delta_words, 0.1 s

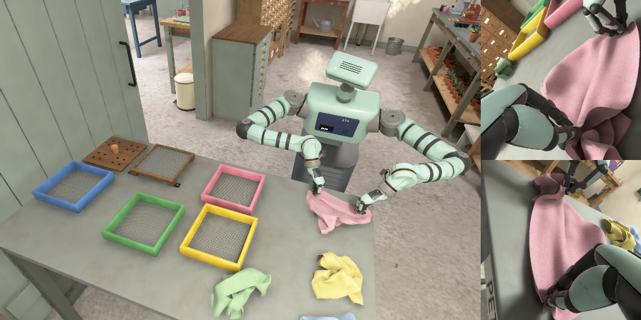R 358 845 840, 0 100 0, 31 0 -95, 0, tips 10 34 105, 15 42 105, 4 43 106. L 502 810 708, 0 100 0, 96 0 28, 0, tips 16 -40 104, 17 -48 105, 4 -33 101. Base. Camera 858, 3 63 77, 100 -4 0

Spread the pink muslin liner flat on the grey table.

R left 3 up 7 near 2t504520492i501487495m500494497 L up 2 away 2 ccw 1t502473484i499521490m500503498 B500500500
